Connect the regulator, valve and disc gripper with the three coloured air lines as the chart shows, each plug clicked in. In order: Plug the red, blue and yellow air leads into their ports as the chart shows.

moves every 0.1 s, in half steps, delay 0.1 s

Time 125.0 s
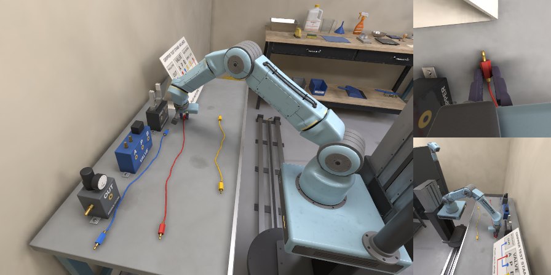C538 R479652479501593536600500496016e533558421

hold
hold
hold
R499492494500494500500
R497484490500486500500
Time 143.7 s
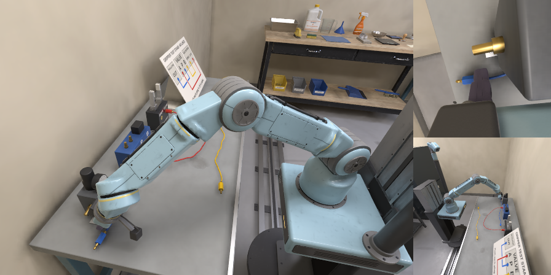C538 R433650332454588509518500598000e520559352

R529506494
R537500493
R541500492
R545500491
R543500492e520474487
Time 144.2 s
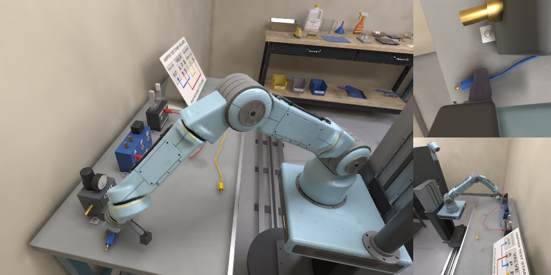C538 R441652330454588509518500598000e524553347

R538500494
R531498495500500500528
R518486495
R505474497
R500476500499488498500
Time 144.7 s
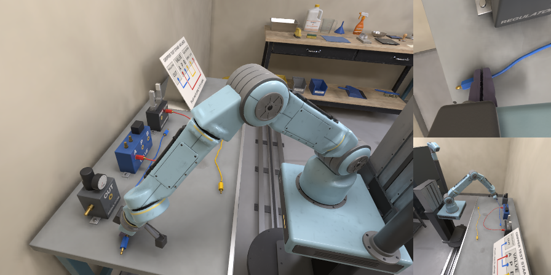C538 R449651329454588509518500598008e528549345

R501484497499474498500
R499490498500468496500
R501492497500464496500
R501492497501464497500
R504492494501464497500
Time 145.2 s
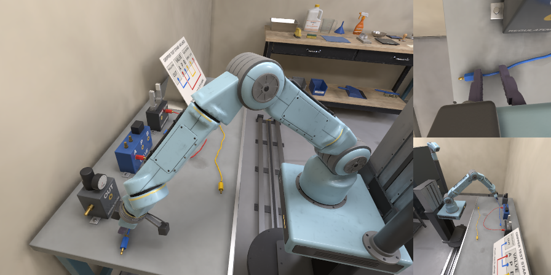C538 R449646328456590497492500600028e527546358

R505492493500464496500
R503494496500464496500
R504494495501462497500
R505494493501462497500
R505494493501464497500
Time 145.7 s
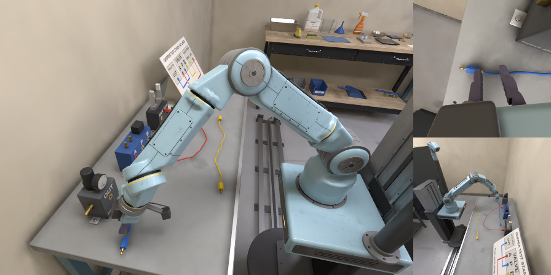C538 R450644327461591484462500592028e524548370

R506494495501464497500
R508496494501464497500
R506496495501464497500
R506494495501462497500
R506494495504464498500
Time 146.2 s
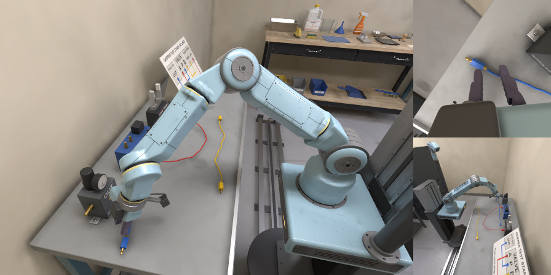C538 R452643325471592474433500574028e521553382

R504494495504464498500
R504494495502464499500e489528526
R504496498501472497500
R504496498502482499500
R503498496502490499500
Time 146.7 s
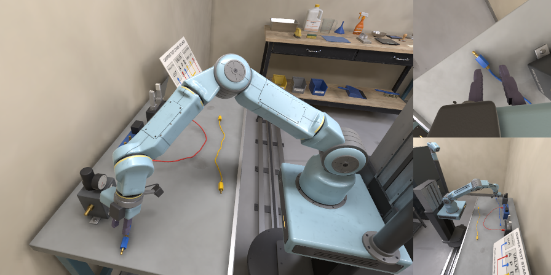C538 R454641324482593468413500549028e519560388

R500498500500496500500
hold
hold
hold
R502508499500488500500
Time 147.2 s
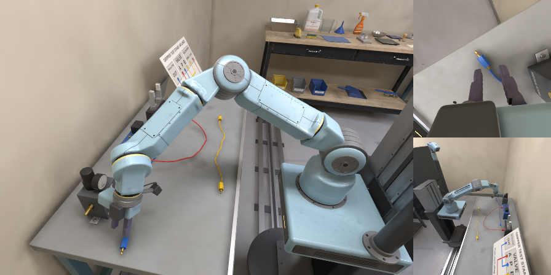C538 R454641323484593468410500544028e518560389

R504514498500476500500
R501520497500468500500
R503520496500466500500
R503520496500464500500
R504520498500464500500
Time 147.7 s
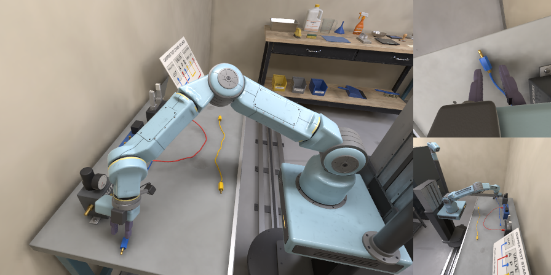C538 R455645323493593465402500521028e516566390

R504522498500470500500
R502522499500476500500
R502524499500484500500
R500522500
R500516500
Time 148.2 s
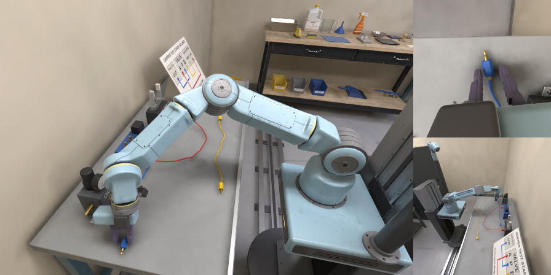C538 R455651322501593464400500498028e513574390

hold
hold
R500500500500500500472
hold
hold
hold
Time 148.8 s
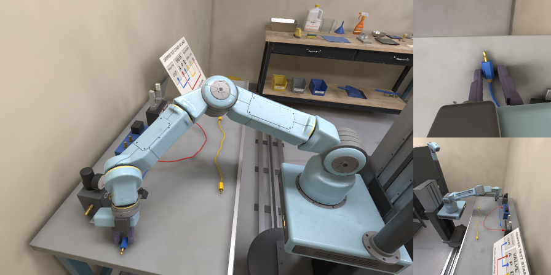C538 R455653322501593464400500498022e512575390

hold
hold
hold
hold
R509488500500506500500
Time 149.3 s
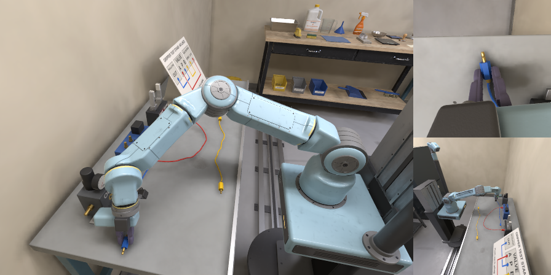C538 R455653322501593464400500498016e512575390

R517476498500514500500
R520470503500524500500e518460513
R517472507500532500500e521458514
R514472513500536500500
R513476516500536500500
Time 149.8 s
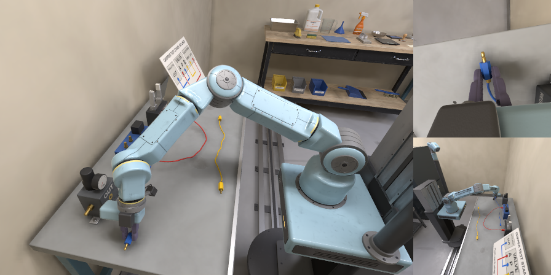C538 R459647323494593464401500515016e516567393

R508480520500536500500
R504482525500536500500
R500484527499536498500
R499488525499536498500
R498492526500536500500
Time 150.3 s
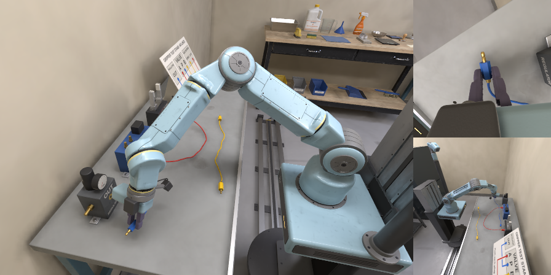C538 R461641329483593468412500548016e522555394

R497492524500538500500
R495492525502538499500
R493494526502536499500
R494496523500536500500
R494496523500538500500
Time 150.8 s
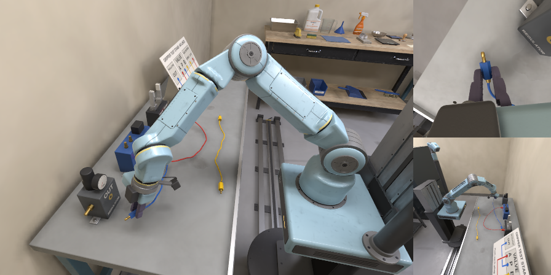C538 R459639336473593476434500575016e527546389

R493496522501538502500
R491498522501536502500
R491500522500536500500e507488478
R491500522500536500500
R491500522500536500500
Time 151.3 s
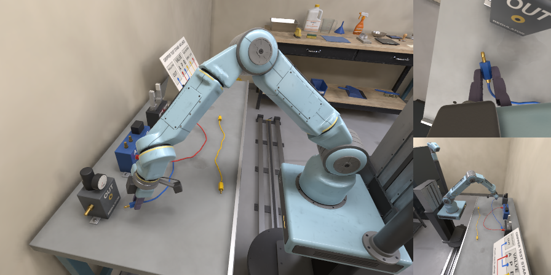C538 R457639342466593487464500593016e530541382

R489500519500536500500
R489502519500538500500
R489502519502538499500
R489500519502536499500
R489502519500534500500
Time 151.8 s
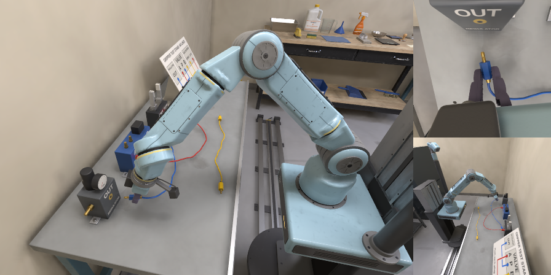C538 R455639348463593499499500600016e531540374

R492502515500526500500
R494502510500516500500
R495502507
R497502504500502500500
hold
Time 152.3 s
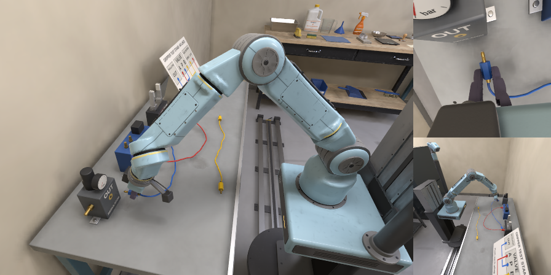C538 R453639351464593507519500598016e531540370

hold
hold
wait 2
R491500487
R483500475
R474500471500502500500
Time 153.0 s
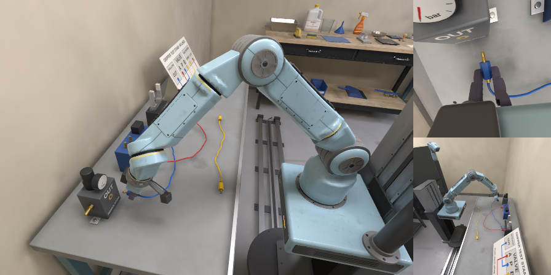C538 R451639350464593507519500598016e530541369

R470500477
R474500489
R479500499
R482498505
R479500504
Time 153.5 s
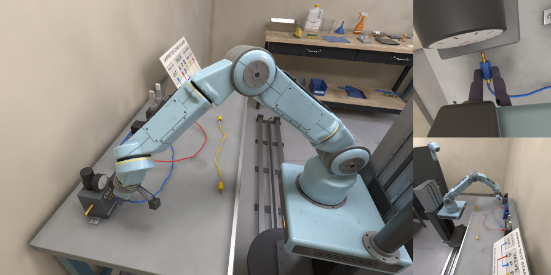C538 R445639346464593507520500598016e526546366

R477502503
R474502506
R479502506
R482502505
R493502504
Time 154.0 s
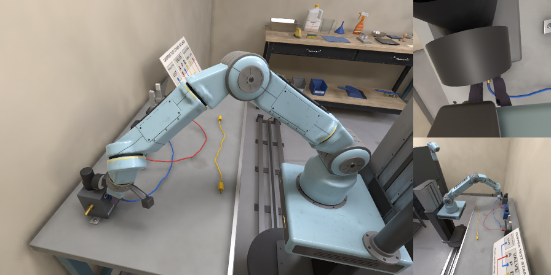C538 R440639346465593507520500598016e524549367

R503502501
R505502502
hold
hold
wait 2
R504502500502502499512
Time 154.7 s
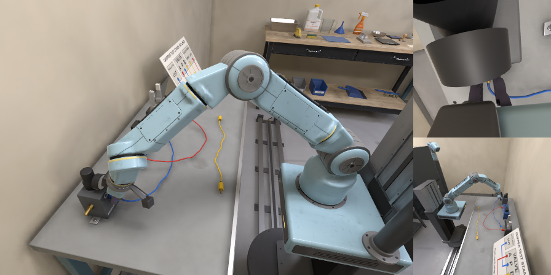C538 R440639347464593507519500598016e524548367

hold
hold
R501500502499500498500
R504492500
R508476498
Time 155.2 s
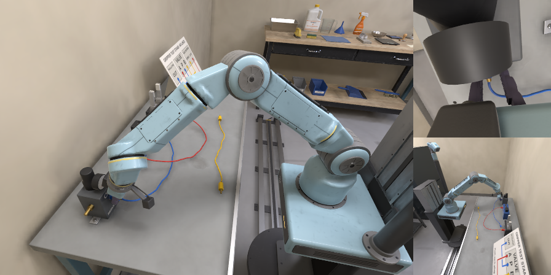C538 R441639346464593507520500598028e524548367

R518460509501504502500
R528454528501508502500
R533458555501514502506
R533466582501518502500e536458540
R531478596500520500500e532466544
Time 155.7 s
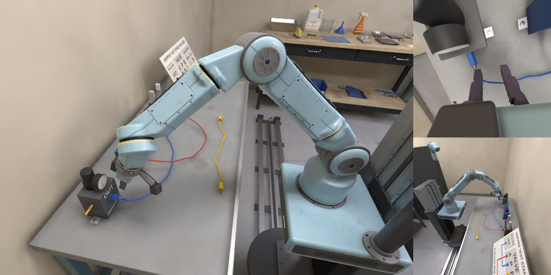C538 R447629355464593511528500596034e531540369

R529488604500522500500e527472540
R525496602501522502500e523478536
R522500604501522502500
R521504606501520502500
R521506606501520502500
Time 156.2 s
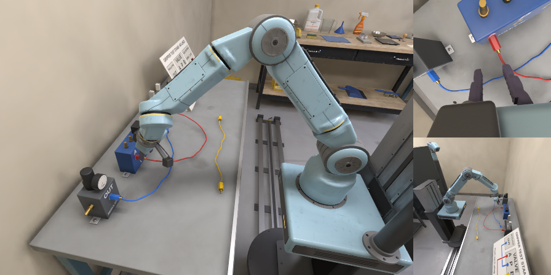C538 R455627383465592518546500589034e538533380

R520508604501520502500
R515512605501522502500
R516514606501522502500
R515516605504520503500
R514518607504522503500
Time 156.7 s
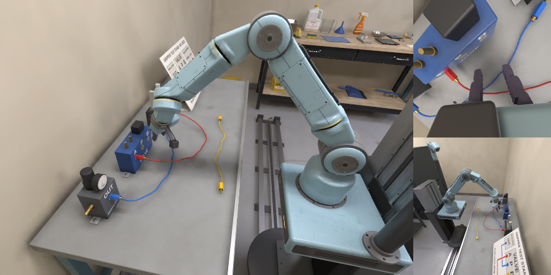C538 R460630411468591526563500578034e540532390

R511522605501522502500
R509526605501522502500e492526549
R506526600503520501500
R501528585503516501500
R497528564501512502500
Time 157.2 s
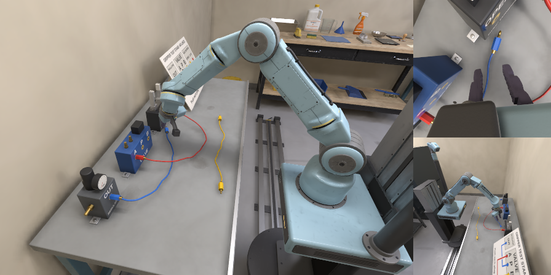C538 R463636439472590533577500564034e538538401

R495524543500508500500
R493516522500504500500
R493510508
R497506504
R498504501
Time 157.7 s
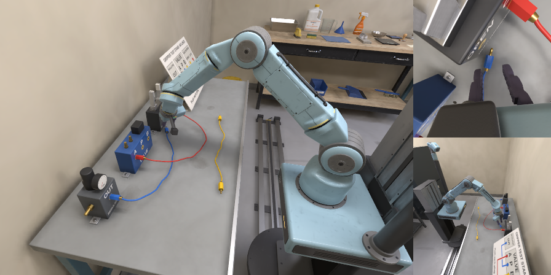C538 R461641447474590535580500560034e535545406

hold
hold
hold
R497510504500512500494
R495524507500524500500
R492534506500528500500
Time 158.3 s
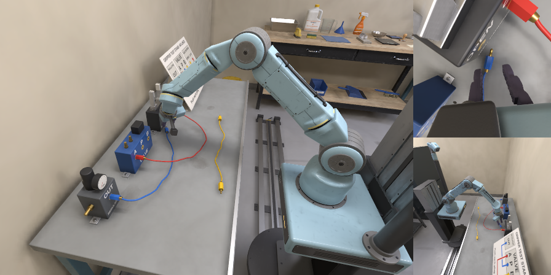C538 R461643448475590536582500557033e533546406

R496534506500526500500
R497532504500516500500
R498528501500506500500
R500516500
hold
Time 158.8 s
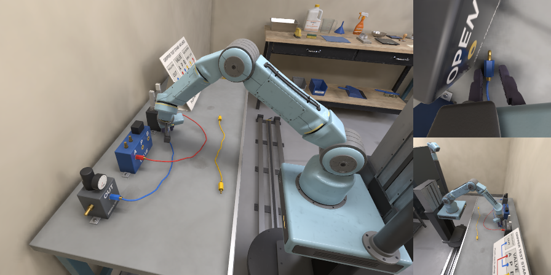C538 R460651449482590539591500542028e527553403

hold
R500500500500500500472
hold
hold
hold
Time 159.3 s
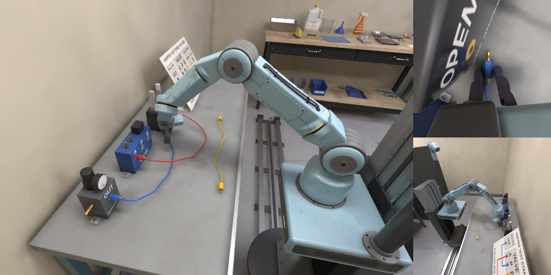C538 R460652449482590539591500542018e526553403

R500502500
hold
hold
hold
R502488490500498500500
